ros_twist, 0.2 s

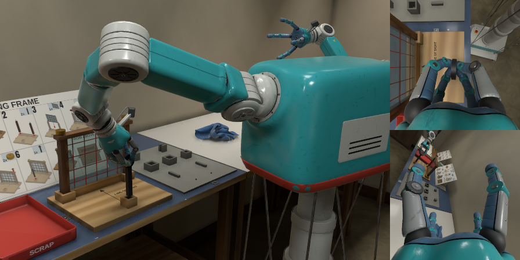R 496 -288 451, 10 99 -7, 99 -10 7, 126, tips 0 -73 123, 72 0 123, 0 72 123, -72 0 123. L 306 440 153, 17 -55 -82, -55 -74 39, 6, tips 0 8 122, 12 0 122, 0 -12 123, -9 0 122. Base. Camera -737 916 599, 79 -53 -30, -55 -84 4

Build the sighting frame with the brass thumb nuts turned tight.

right_twist: {linear: {x: 0.000, y: 0.000, z: 0.000}, angular: {x: 0.00, y: 0.00, z: 0.00}}
right_gripper: {position: 0.126}
right_thumb: {thumb_x: 0.000, thumb_y: 0.000, thumb_z: 0.000}
right_index: {index_x: 0.000, index_y: 0.000, index_z: 0.000}
right_middle: {middle_x: 0.000, middle_y: 0.000, middle_z: 0.000}
right_ring: {ring_x: 0.000, ring_y: 0.000, ring_z: 0.000}
left_twist: {linear: {x: 0.000, y: 0.000, z: 0.000}, angular: {x: 0.00, y: 0.00, z: 0.00}}
left_gripper: {position: 0.000}
left_thumb: {thumb_x: 0.000, thumb_y: 0.000, thumb_z: 0.005}
left_index: {index_x: 0.000, index_y: 0.000, index_z: 0.000}
left_middle: {middle_x: 0.005, middle_y: 0.000, middle_z: -0.005}
left_ring: {ring_x: 0.000, ring_y: 0.000, ring_z: 0.000}
cmd_vel: {linear: {x: 0.000, y: 0.000}, angular: {z: 0.00}}
